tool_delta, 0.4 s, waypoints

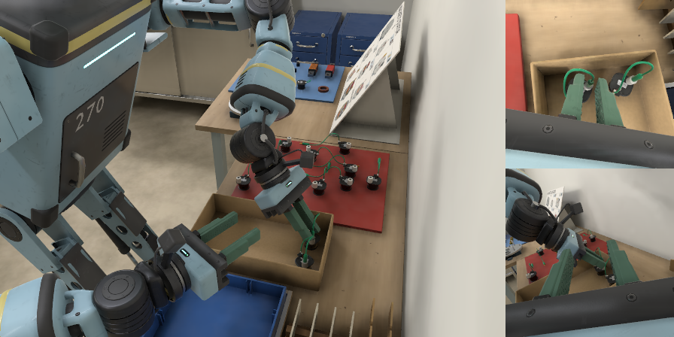R -36 485 496, 74 0 68, 68 0 -74, 43. L 90 612 612, 52 76 -39, -60 0 -80, 16. Base. Camera 667, -2 60 80, 100 4 0

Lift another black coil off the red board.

R500500500 L500499457499498502500
